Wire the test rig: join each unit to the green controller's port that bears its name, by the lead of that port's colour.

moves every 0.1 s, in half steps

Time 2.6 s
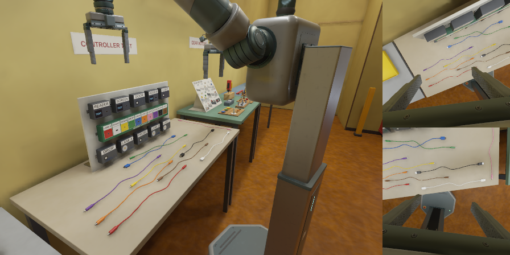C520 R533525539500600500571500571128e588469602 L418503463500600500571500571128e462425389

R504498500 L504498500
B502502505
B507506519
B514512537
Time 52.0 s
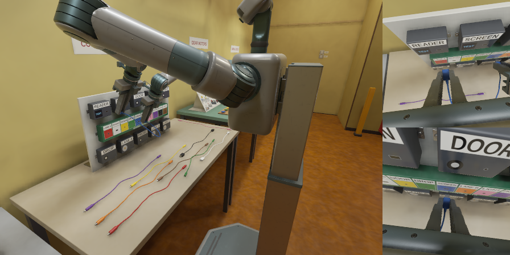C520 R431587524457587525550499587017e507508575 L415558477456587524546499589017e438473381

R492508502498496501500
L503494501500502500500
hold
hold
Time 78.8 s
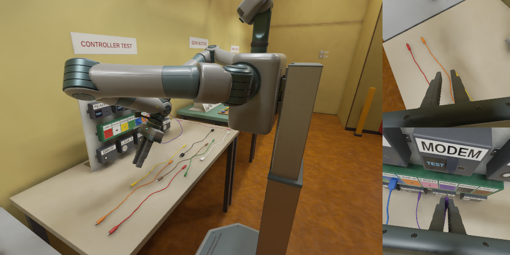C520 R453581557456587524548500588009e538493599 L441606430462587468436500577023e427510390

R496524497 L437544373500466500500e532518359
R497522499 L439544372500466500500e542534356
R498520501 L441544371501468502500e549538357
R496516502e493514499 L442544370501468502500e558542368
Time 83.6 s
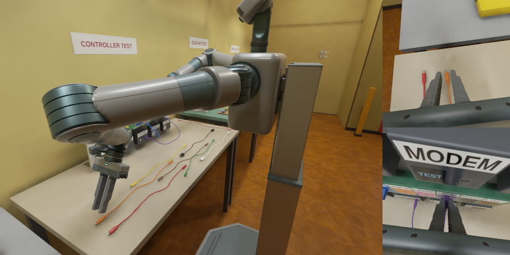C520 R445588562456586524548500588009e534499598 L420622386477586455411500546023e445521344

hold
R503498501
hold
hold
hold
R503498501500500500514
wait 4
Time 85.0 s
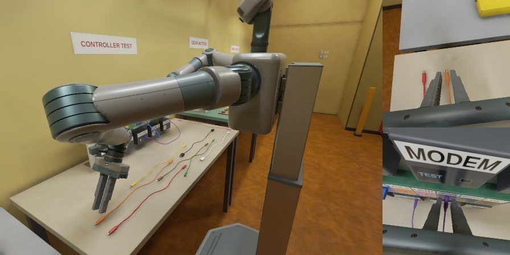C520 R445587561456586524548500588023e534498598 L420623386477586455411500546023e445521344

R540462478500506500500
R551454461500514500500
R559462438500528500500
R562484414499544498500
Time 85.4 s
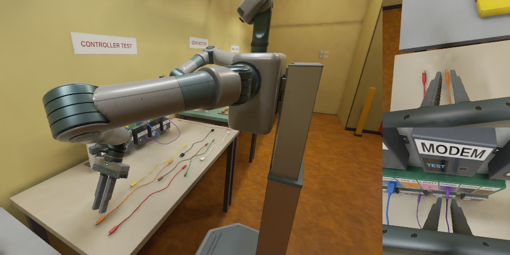C520 R453581555458586527555500584023e534494597 L420622386477586455411500546023e445521344

R558514393499558498500e391502414
R552538378500568500500
R548554371502572499500
R549558368500572500500
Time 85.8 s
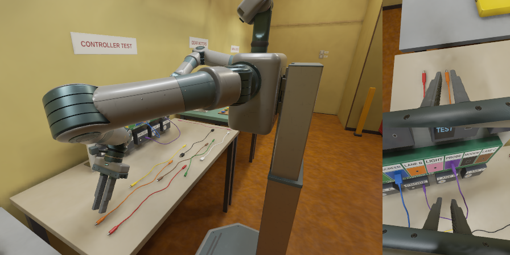C520 R461586536471587540581500559023e514497581 L419623386477586455411500546023e445521344

R549560368500572500500
R549562368500572500500e401564356
R545566370500572500500e415548353
R540570373500572500500e430554356
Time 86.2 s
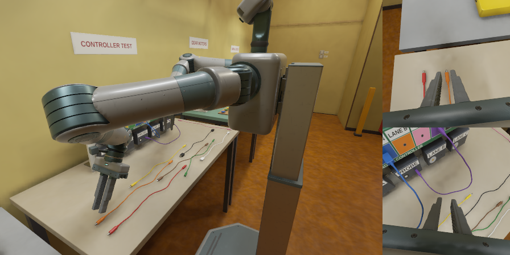C520 R469597514490587549598500520023e496507557 L420622386477586455411500546023e445521344

R532578380500572500500e446576372
R526588390500572500500
R514592405498570501500
R508592423498564501500
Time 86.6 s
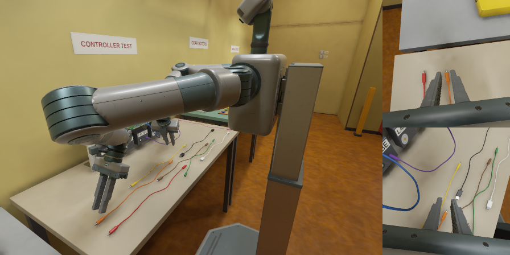C520 R473611494512586549597499478023e488521537 L419622386477586455411500546023e445522344

R502576444499552503500
R499556464499536503500
R499530482499520503500
hold
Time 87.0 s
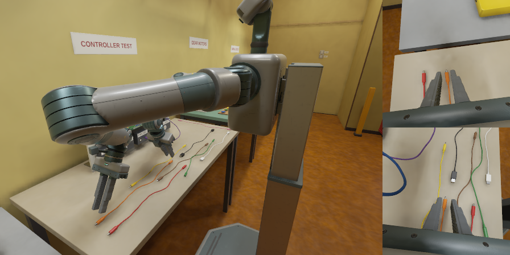C520 R472622487523586545589500454023e487532529 L419622386477586455411500546023e445522344

hold
hold
R503500501500500500496 L503500501
R505508509 L503508501
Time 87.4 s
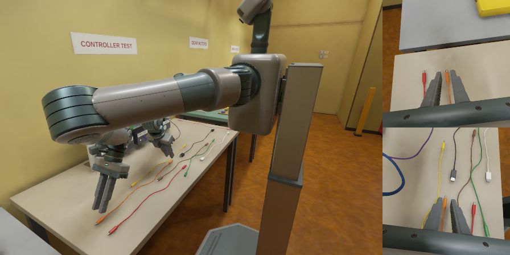C520 R472623486524587544588500453019e487532529 L420623386477586455411500546023e445522344

R509518516 L501520502
R512530523500498500500 L501532502502498499500
R514538526 L502538504
R512538521 L504536503
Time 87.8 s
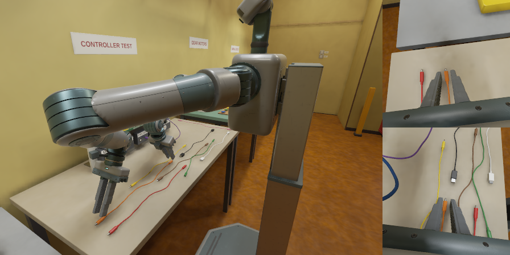C520 R474627489524587544589500453019e488535531 L419627386478587455411501546023e444524345

R506532511 L503528501
R500522496 L504518500
R495512487 L504512500501500502500
R493506483 L503508501
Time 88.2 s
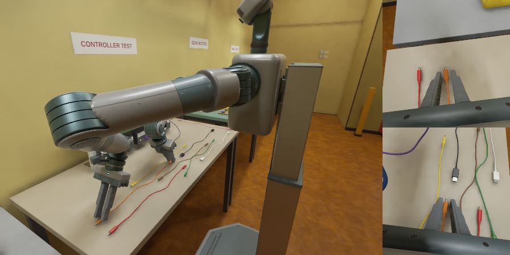C520 R474632490524586544589500454019e488538531 L420632386478587456411500546023e444526346

R494504485 L503506501
R497504490 L503504501e493498513
R500504496 L503502501e494496510
Le497498506
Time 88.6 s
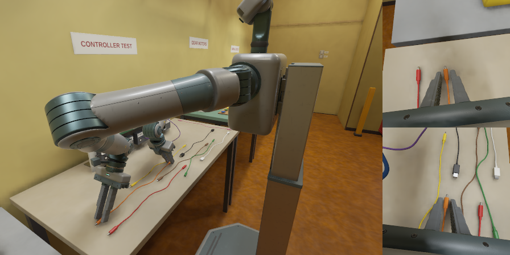C520 R472633488524586544589500454019e488538528 L420633386477587456411500546023e443525347

hold
hold
hold
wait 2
R503500501500500500481 L503498501500500500477
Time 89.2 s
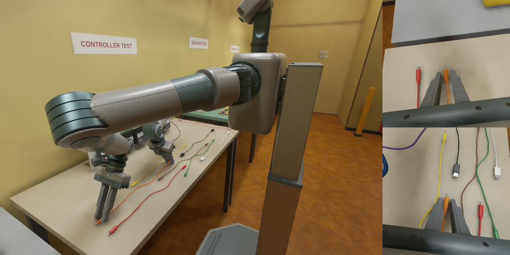C520 R472633488523586544589500454019e488539528 L420633386477587456411500546023e443525347

hold
hold
hold
R503494501 L503492501
R503486501498498501500 L501484502
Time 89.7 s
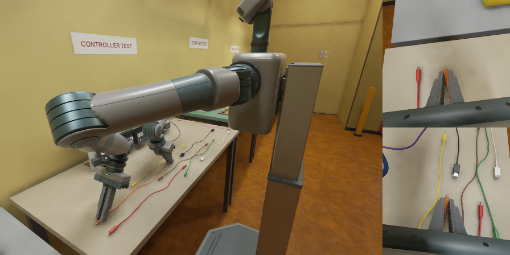C520 R472633488523586545589500454010e488539528 L420633386477587456411500546010e443525347

R505468504498492501500 L503464510500504500500
R508444510500482500500 L506440524500512500500
R514422522500472500500 L509418545500520500500
R519408535500462500500 L512402568498528501500
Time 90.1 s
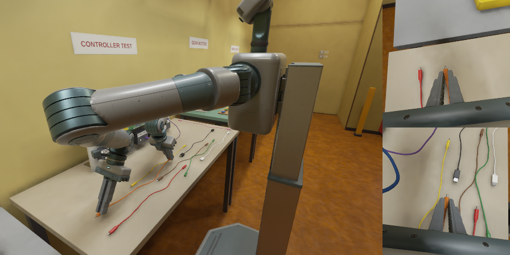C520 R473625489519587546592500462010e488532531 L420625390475587458414500551010e444522346

R525406550500454500500 L517396586498534501500e475458534
R530412563502450499500 L523396601498536501500
R530424575502450499500 L527402608500538500500
R530432584502452499500 L533406614499538498500
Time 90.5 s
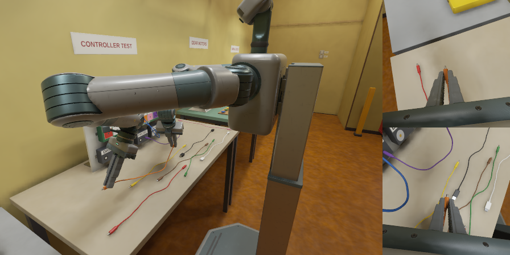C520 R477611498505587549599501489010e489519542 L423608406466587463426499567010e439515353

R528442592502452499500 L537412617499538498500
R525450600502452499500 L538416620498540501500
R522460607500452500500 L542420623500540500500e463448603
R518468611500450500500 L545424624500542500500
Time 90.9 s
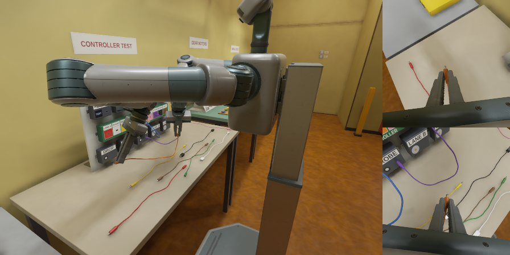C520 R481602515491587549598501518010e496507558 L429594426459587472444500583010e433508369

R512474614500450500500 L548426624500542500500
R508482614502450499500 L551430627500542500500
R500488616502450499500 L552434629500544500500
R492494614500450500500 L553438631500544500500e492446618
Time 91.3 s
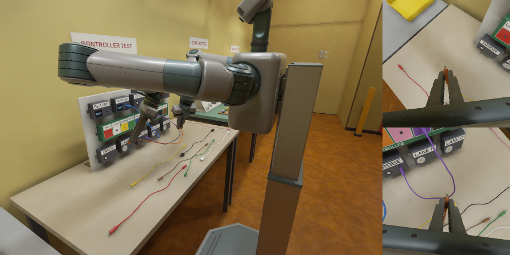C520 R482599534477587544589500546010e510500578 L437582447453587483466500594010e429500389

R481500611500448500500 L552442633500546500500
R472508604500448500500 L552446636500548500500
R460516593501448502500e612516592 L550450637500550500500
R446526580501448502500e604548582 L544454640500552500500
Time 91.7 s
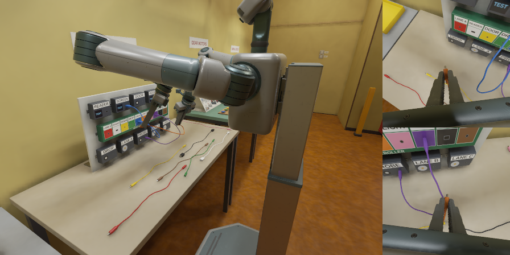C520 R478600552465587535571500571010e530497595 L446572470450586496493501600010e429491409

R432538562501452502500e580562563 L536460640502554499500
R420550546501460502500 L523468638502554499500
R413556529501472502500 L506476629502552499500
R414560513501484502500 L493486616502548499500
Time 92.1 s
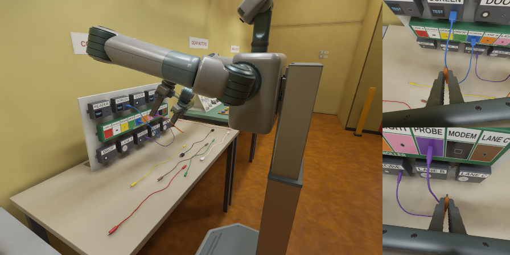C520 R465608562457587525552500586010e539507602 L450567494452587511524501597010e432487422

R422556504 L480496597503542501500
R433548498 L474502578503534501500
R451536497500498500500 L476506556503524501500e498510505
R469522497 L481506536503516501500e498508501
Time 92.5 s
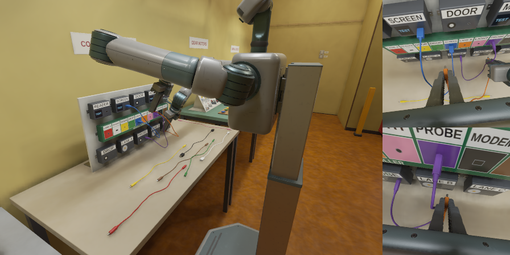C520 R454616563456587524549500587010e532513599 L447567508455587521543501590010e432489426

R483512498 L490502519e497508499
L495500507500504500500e497508499
L500500500500502500500
hold
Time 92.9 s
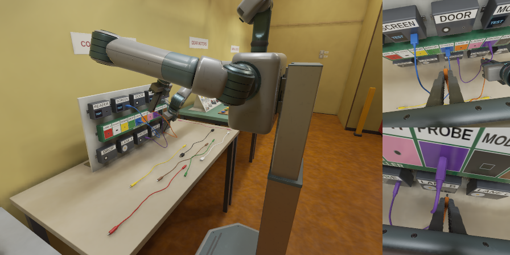C520 R451619563456587524548500588010e531514598 L445567512456587524548500588010e432489426

hold
L501498497
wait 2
R501498497 L501498497
R500498496 L502498495
hold
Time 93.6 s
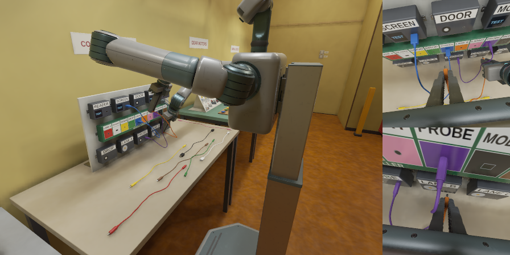C520 R451619563456587524548500588010e530514598 L445568512456587524548500588010e432490425

hold
L501498497
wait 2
R500496500
R498496501
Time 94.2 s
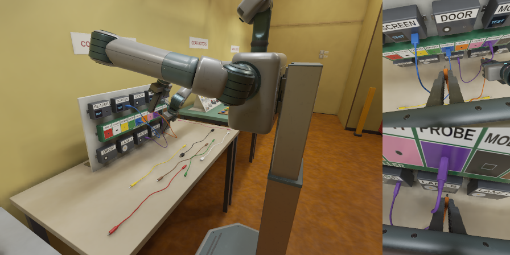C520 R451619563456587524548500588010e530514597 L445568511456587524548500588010e432490425

R495494503
R491496505501500502500
R491496505
R489498506
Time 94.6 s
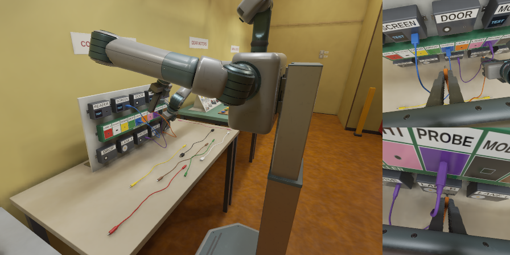C520 R449618564456586524548500588010e530514597 L445568511456587524548500588010e432490425

R488496507
R483498507
R479498512
R474498514
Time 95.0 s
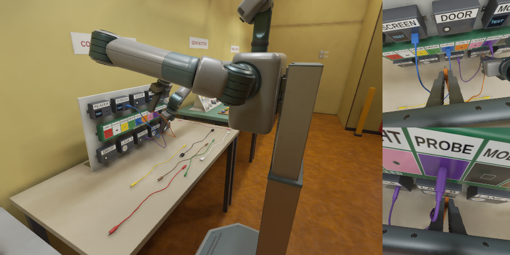C520 R448618564457587524548500588010e529514597 L445567511456587524548500588010e432490425

R470496516
R469496519
hold
hold
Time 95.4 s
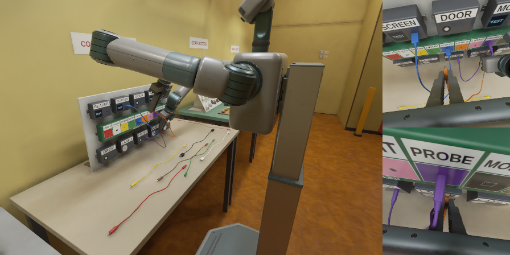C520 R446619565458588523548500588010e529513596 L446567511456587524548500588010e432490425

R489496508
R498496501e500500500
R505496497
R511496494
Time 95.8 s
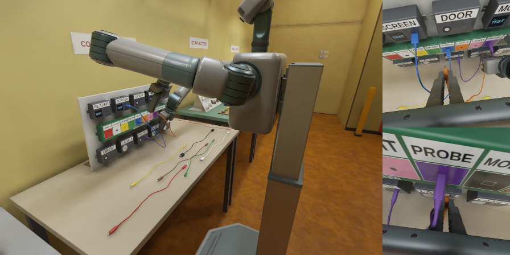C520 R446618565457587523548500588010e529513596 L445568511456587524548500588010e431490425

hold
hold
hold
hold
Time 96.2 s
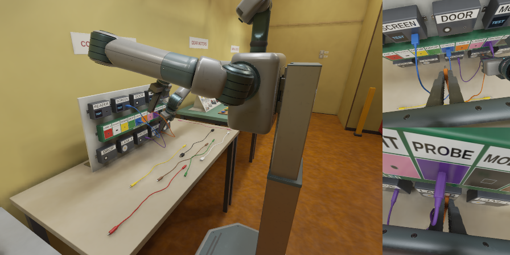C520 R446618565455586524548500588010e529514597 L445568512456587524548500588010e431489425

hold
hold
R504496498500500500500
hold
hold
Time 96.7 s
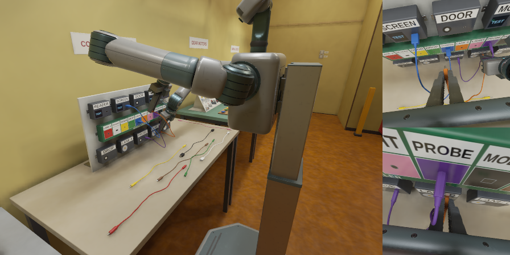C520 R446618565455586524548500588010e529514597 L445568511456587524548500588010e432489425

hold
R502498499
hold
hold
hold
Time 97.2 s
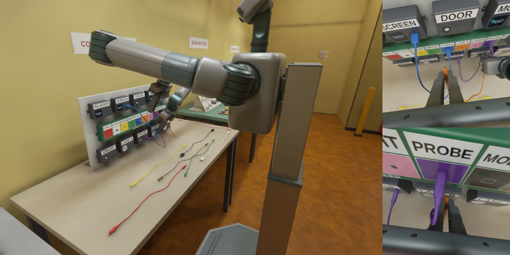C520 R446618565455586524548500588010e529514597 L445567511456587524548500588010e432490425

R502498499500500500514
hold
hold
hold
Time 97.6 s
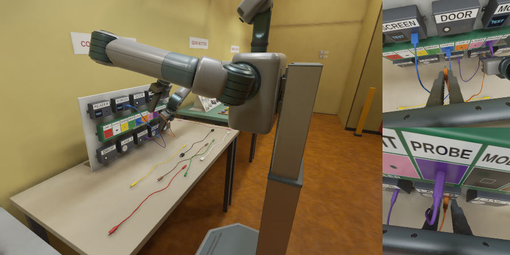C520 R446619565455586524548501588024e529514597 L445568511456587524548500588010e432490425

R505496497
R515490494 L501498502
R528480494499500498500 L499498507
R545466494 L498498517
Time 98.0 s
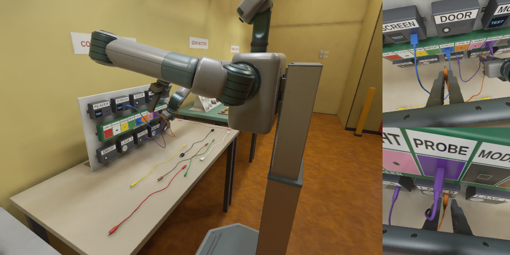C520 R449617565455586524548501588024e530513598 L445568512456587524548500588010e432490426

R561454494 L494498526
R575444495500504500500 L492500536
R587440500502508499500 L492502543
R597444511502520499500e551466527 L491504550
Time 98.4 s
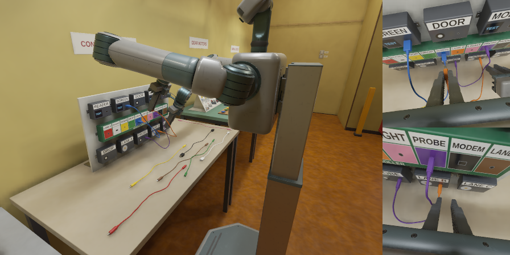C520 R462608564456586525550500586024e538508602 L443568519456587523548500588010e432490430

R608458523501534497500e551474527 L490506553
R616478541499548498500e553494526 L488512552
R619498556499558498500e549510523 L487516548
R620514565501564497500 L488520541
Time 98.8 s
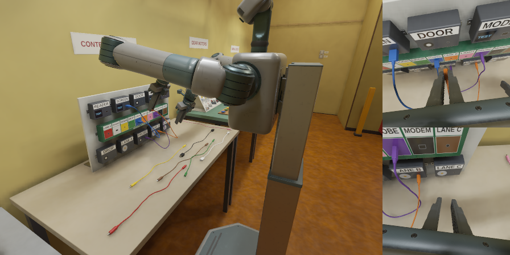C520 R481604572465587536572501570024e548505607 L441570528456587523548500588010e434493437

R617524568501566497506 L489522534
R618528570502568499500 L491528525
R618528570502568499500 L493530520
R618528570502568499500 L496532514
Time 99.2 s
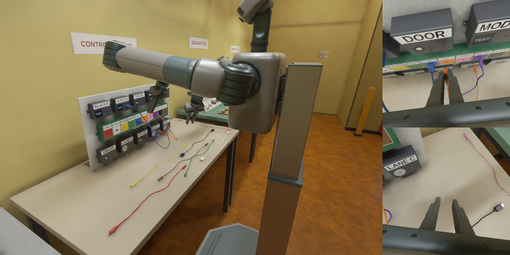C520 R501609584482587546593500536030e558511611 L439575533456587524548500588010e435496441

R617528568501566497500e572540524 L496534509
R617528568501566497500e585546522 L498536505
R616530566502566499500e586540519 L497536504
R618532565502566499500 L496532502
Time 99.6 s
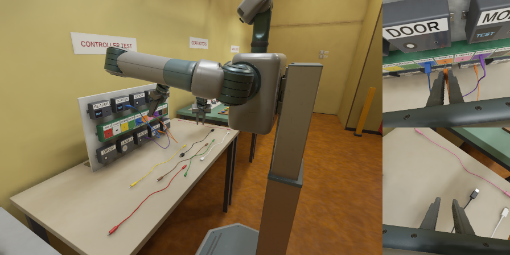C520 R520615596501587549600500498030e572518615 L439582534456587524548500588010e435501443

R615532565502566499500 L496530500
R611532562502564499500 L492528502
R601530556502560499500 L490524503
R580522543502546499500 L490518503
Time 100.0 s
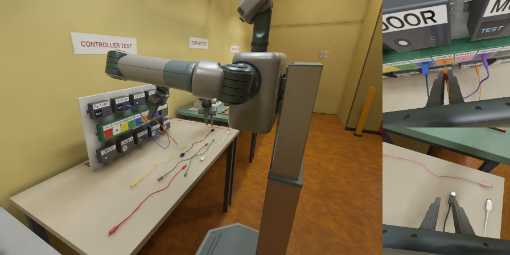C520 R539621606519587546592499462030e586522616 L437587535456587524548500588010e434504444

R557516530500534500500 L492512502
R531506515500518500500
hold
hold
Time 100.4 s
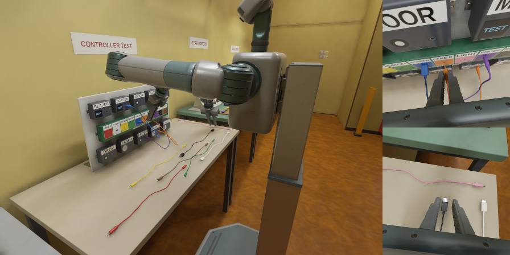C520 R544622609525587543588499452030e592523616 L437588536456587524548500588010e434505444

R501498497 L501498497
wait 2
L499498498
L497498499
L493498499503502501500
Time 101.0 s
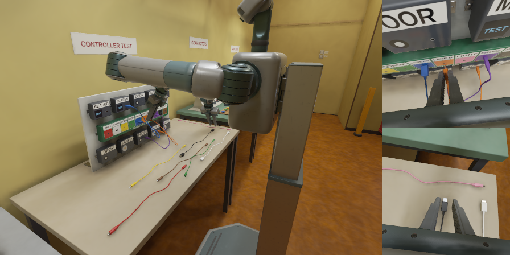C520 R544622609525587543588499452030e592523616 L436588536456587524548500588010e434505444

L491498500
L489498501
L488498502500500500500
L487498505
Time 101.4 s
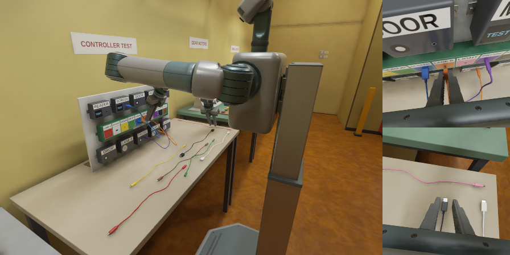C520 R544622609525587543588499452030e592523616 L434588537456586525549500587010e434506444

L483498507
L480498509
L474498512
L471498514
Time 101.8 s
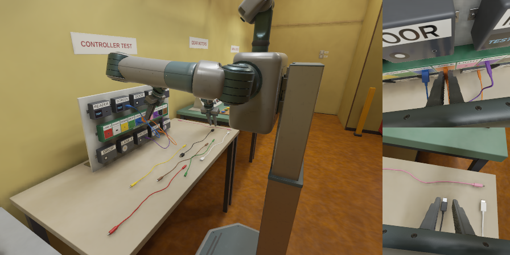C520 R544622609524587544588499452030e592523616 L432588538457587524549500587010e434506444

L471498514
L473498513
hold
L480498509
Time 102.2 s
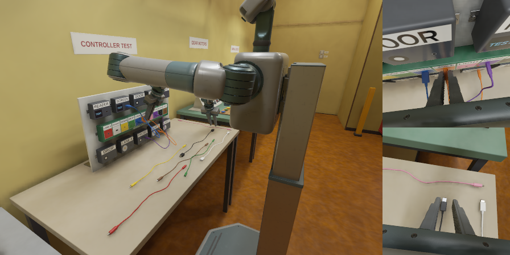C520 R545622609524587544588499452030e592523616 L432588538459588522548500587010e435506445

L490498503
L497498499
L503498496
L504498495
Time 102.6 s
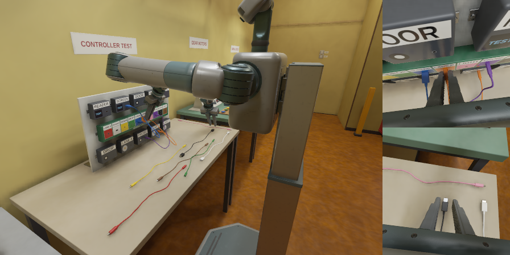C520 R544622609525587543588499452030e592523616 L432588538457587524548500588010e434506444

hold
hold
hold
hold
L504498495500500500514
